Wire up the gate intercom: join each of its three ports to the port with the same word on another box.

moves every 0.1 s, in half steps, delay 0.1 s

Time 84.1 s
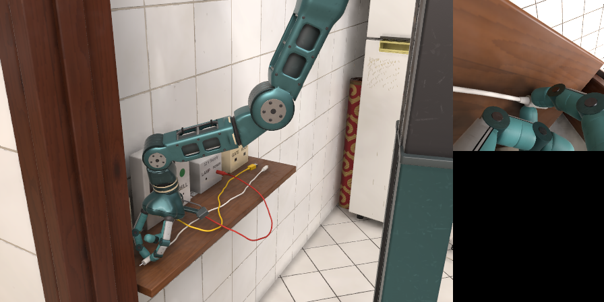C521 R454651468476588460454453424020t500530607i511506649m489506649e521567479

hold
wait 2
R505484506
R511470509500502500500
R512466510499512501500
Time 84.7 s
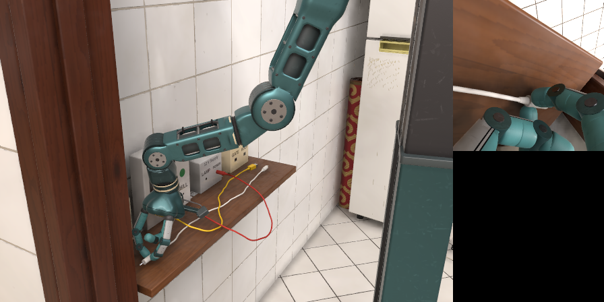C521 R455650468476588460454453424019t500529607i511506649m489506649e522567480

R512470507499524501500
R511476503500532500500
R508482500500536500500
R504486499499538501500
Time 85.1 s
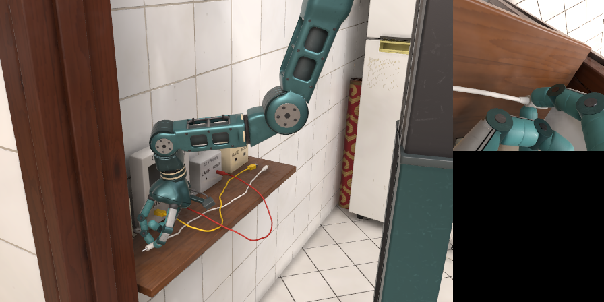C521 R457643470469588464443453433019t500529607i511506649m489506649e529569480

R504488499499538501500
R504490499499538501500
R504490499499536501500
R504490499499536501500
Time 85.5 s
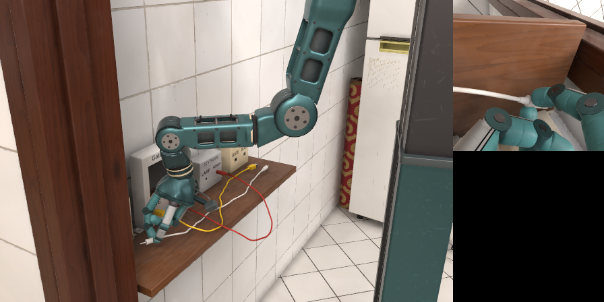C521 R458640470459588474427452452019t500530607i511506649m489506649e534570480

R503492500500538500500
R503492500500538500500
R503492500499536501500
R501492501499536501500
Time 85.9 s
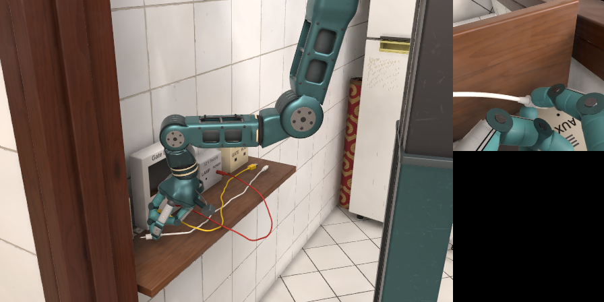C521 R459638470453587487416451475019t500529607i511506649m489506649e536571479

R500492503499538501500
R498492504500538500500
R497494506500538500500
R494494508499538501500
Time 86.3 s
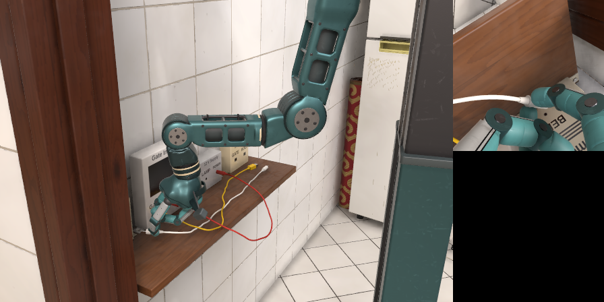C521 R459637471450587500413450500019t500530607i511506649m489506649e537571479

R491494511499536501500
R488494517500536500500
R488496519500538500500
R488498519500534500500
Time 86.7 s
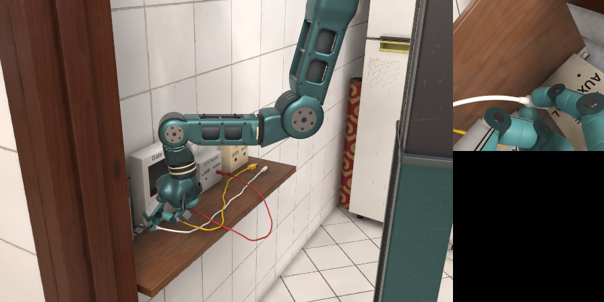C521 R457636474452587514417450525019t500529607i511506649m489506649e535571478

R490498518500528500500
R493498512500522500500
R494498508500514500500
R496498504500506500500
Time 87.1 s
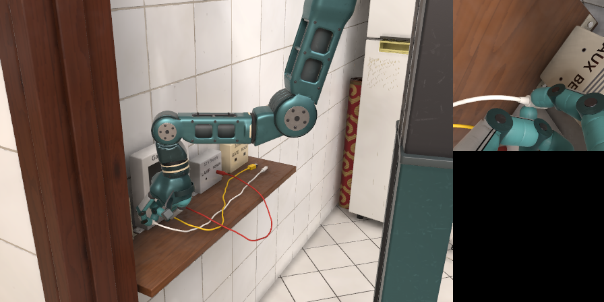C521 R455635478456587524425450543019t500529607i511506649m489506649e532570478

R499500501
hold
hold
R495510494500500497500
R486522488497500494500
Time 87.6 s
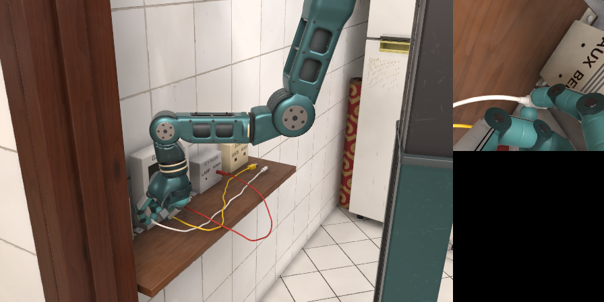C521 R454635479457587526426450545019t500530607i511506649m489506649e531570478

R476530484495500491500
R474532484493498490500
R475522491496498493500
R479510504
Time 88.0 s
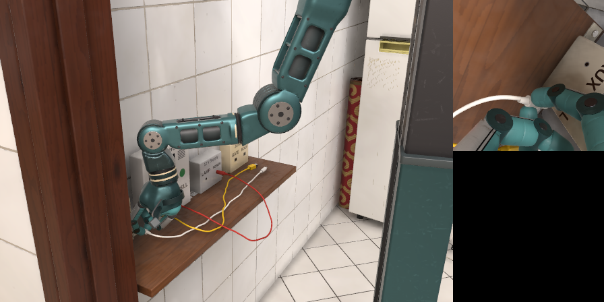C521 R450641476462590523423456546019t500529607i511506649m489506649e522567477

R483502508499500499500
R486498508
R487498509
R488500508
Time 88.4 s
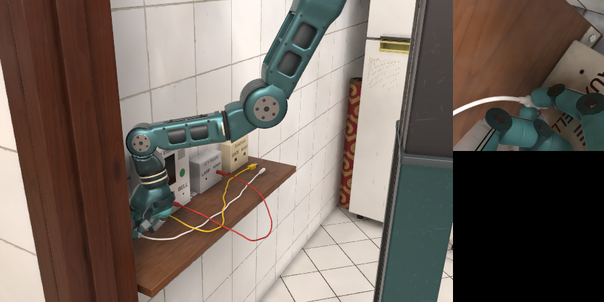C521 R446643477464591522422458546019t500530607i511506649m489506649e516565477

R491500505
hold
hold
hold
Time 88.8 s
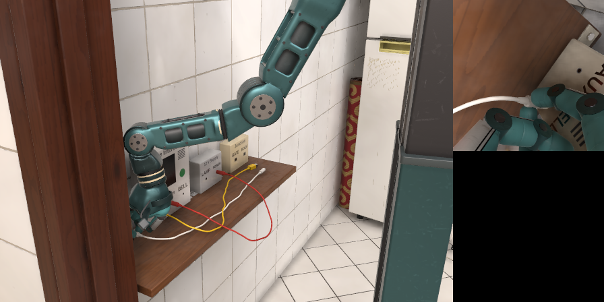C521 R445643477464591522422458546019t500529607i511506649m489506649e515564478

R491500505
R490500504501504501500
R489500505
R489498505
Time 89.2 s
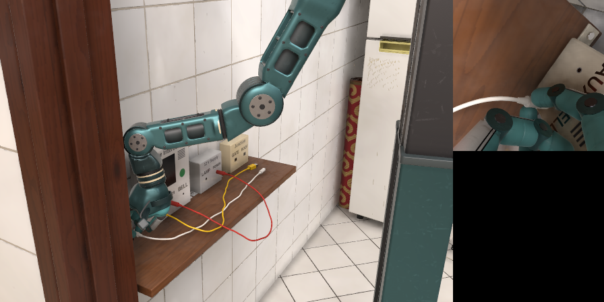C521 R445643477465591522422458547019t500530607i511506649m489506649e514564478

hold
R493498504500500503500
hold
hold
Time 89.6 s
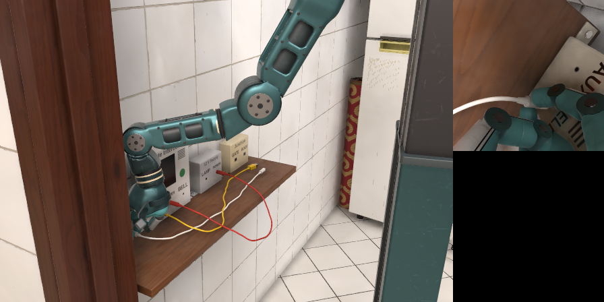C521 R444643478464591522422458547019t500530607i511506649m489506649e514563478

R494498503
hold
hold
R491498505
R487496507
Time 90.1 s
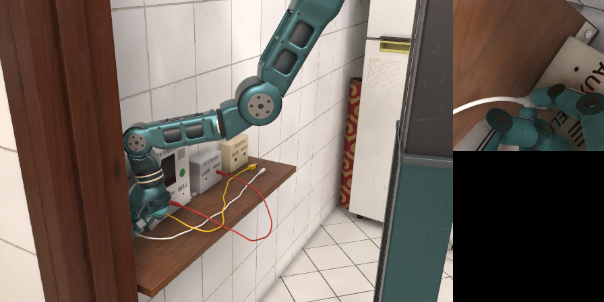C521 R444643478464591522422458547019t500529607i511506649m489506649e514563478

R486496508
R486496508
hold
hold
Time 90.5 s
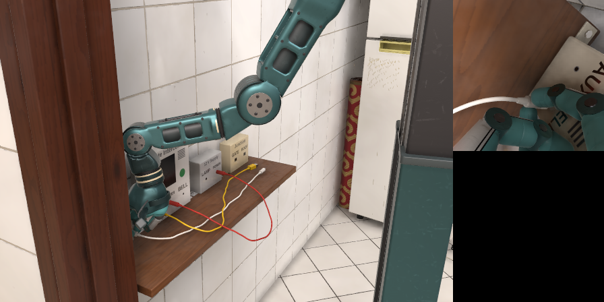C521 R444643478465591522422458547019t500530607i511506649m489506649e513563478

R489498505
R494498503
R499498501t500500499
R503500500
hold
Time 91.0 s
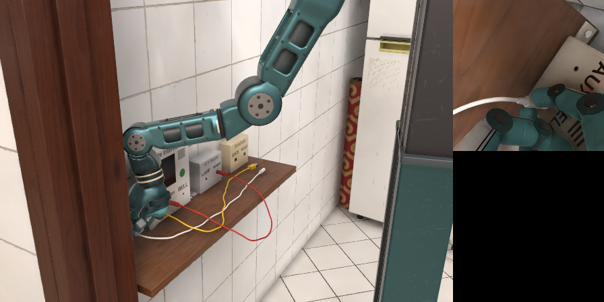C521 R444643478464591522422458547019t500529607i511506649m490506649e514563478

hold
Ri498499496m502499496
Rt500500501i510506498m490506498
hold
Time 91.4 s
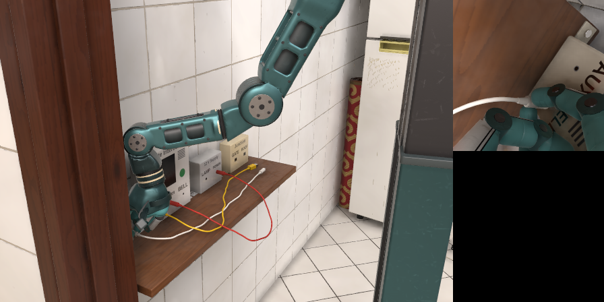C521 R444643478464590522423457547019t500529606i511506649m490506649e515564478

Ri510506498m490506498
Ri508504503m492505503
Ri503501505m497502505
Rt500500499i498499504m501499504
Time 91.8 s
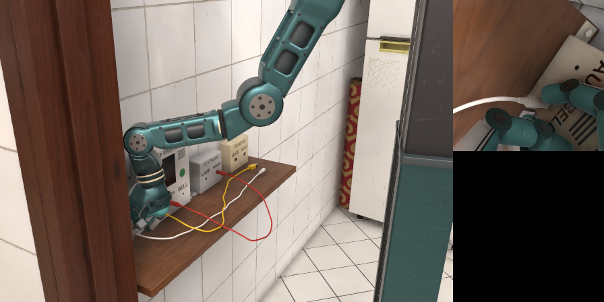C521 R444643478464590522423457547035t500529607i521512646m479512646e515564478

Rt500500498i498499503m502499503
Ri498499502m502499502
hold
Rt500500501
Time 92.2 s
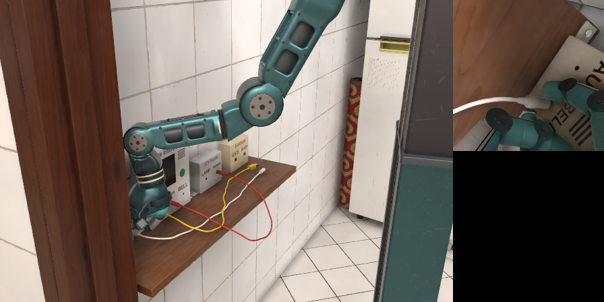C521 R445643478464590522423457547036t500529605i521512652m479512652e515564478

hold
R501500499
R507502496503500503500t500500501
R512502492505500509500
R514502492507500510500
R514502492505498509500
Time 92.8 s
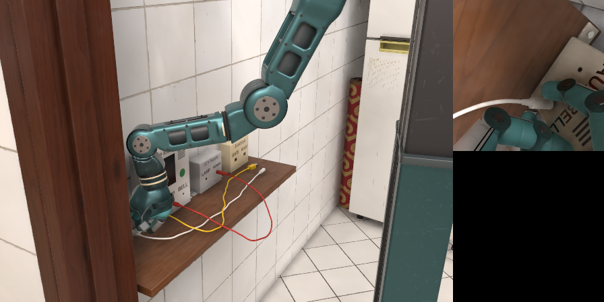C521 R446643477461589524424454546035t500530606i521512653m479512653e518565477

hold
hold
hold
hold
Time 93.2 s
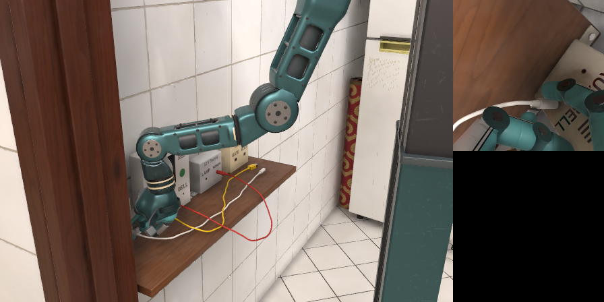C521 R448643476457587526425450544035t500530607i521512653m479512653e522567477

R500500500i491495500m509495500
Ri481489491m519489491
Ri480488489m520488489
Ri480489487m520489487
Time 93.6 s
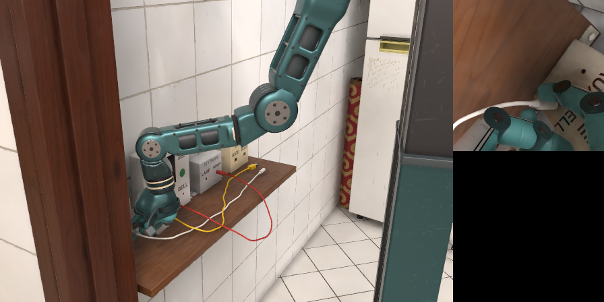C521 R448643476458587526425450544024t500530607i514508652m486508652e522567477

Ri482489485m519489485
hold
hold
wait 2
R496498501
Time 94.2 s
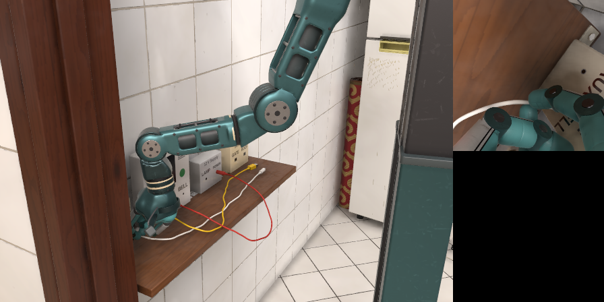C521 R447643476458587526425450544016t500530607i508505648m492505648e522567477

R491498505
R486498508
R481496509
R477496511t500500499
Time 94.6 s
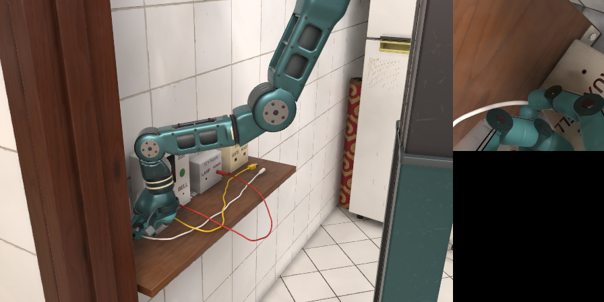C521 R447644476459587526425451544015t500530607i508504647m492505647e521566477

R473496512
R470494512
R467492514
Rt500500501
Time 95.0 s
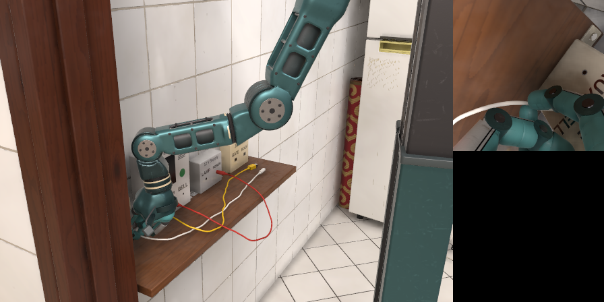C521 R446644477459588525424452544015t500530606i507504647m492504647e519565477

hold
R476492512501502507500
hold
hold
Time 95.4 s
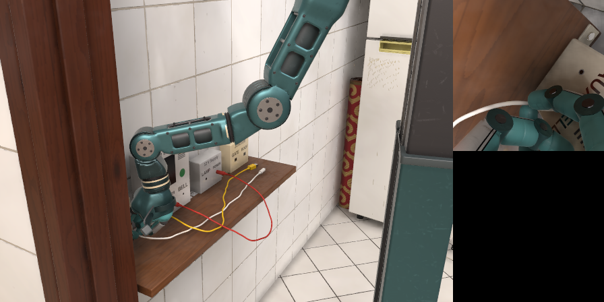C521 R446644477459588525424452545015t500530607i507504647m493504647e518565477

R483494508
R489496505
R496498501
R501500499
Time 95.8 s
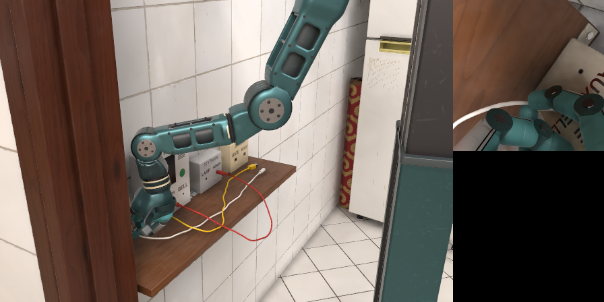C521 R446644477459587525425451545015t500530607i508504647m492504647e519566477

hold
hold
Ri500500498m501499498
Ri510506499m490506499
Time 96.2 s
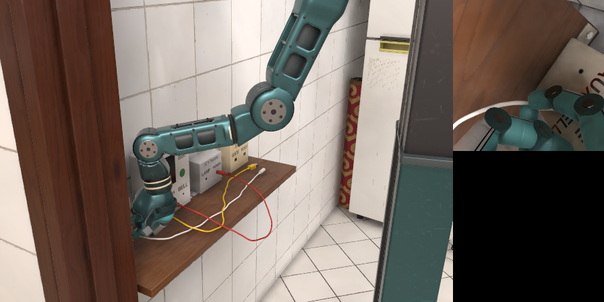C521 R446644477457587526426450545015t500530607i508504647m492504647e520566477

Rt500500499
R500500500i510506498m490506498
Ri510506503m489506503
Ri505503505m494503505
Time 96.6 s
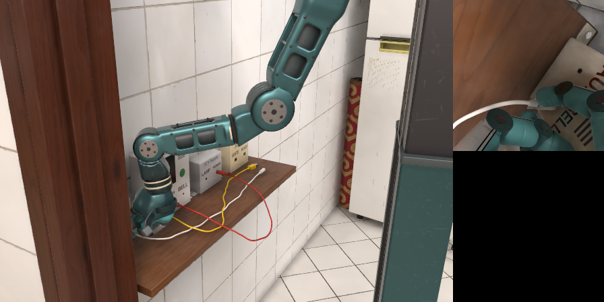C521 R446644477457587526426450545028t500530606i516509646m484509646e520566477

Ri500500505m499500505
Rt500500501i499499504m501499504
hold
hold
